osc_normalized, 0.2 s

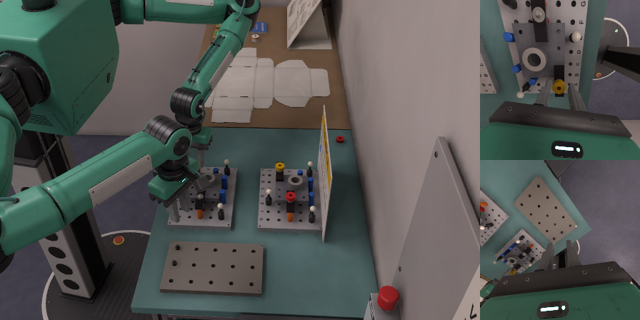R 463 -278 1105, 0 0 -100, -34 -94 0, 26. L 374 46 952, 0 -1 -100, -100 1 0, 34. Camera 790 -939 1886, -20 72 -66, 97 24 -3

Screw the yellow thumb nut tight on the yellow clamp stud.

[0.000, 0.000, 0.000, 0.000, 0.000, 0.000, 0.53, 0.002, 0.000, 0.000, 0.001, 0.002, 0.714, 0.38]
